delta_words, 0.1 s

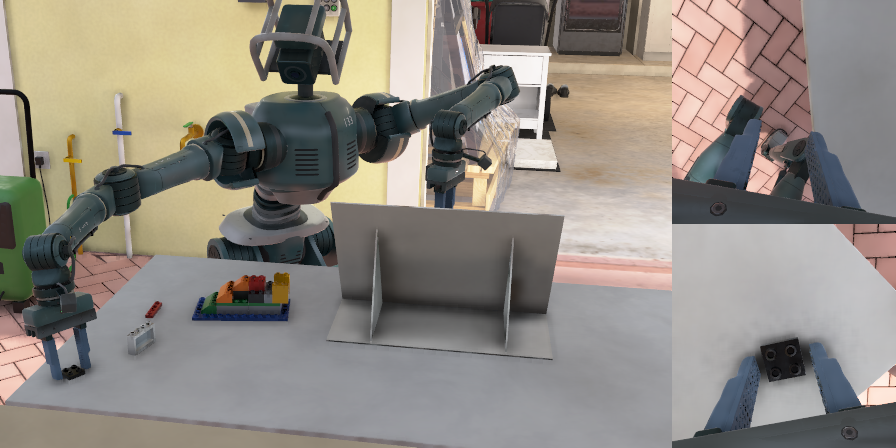R -460 724 1309, 14 98 -14, -69 0 -73, 44. L 249 608 1811, -1 100 0, -51 0 -86, 40. Base. Camera 737, 0 33 94, 100 -1 0

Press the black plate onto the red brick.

R down 1 close 40 L right 0 B500500500
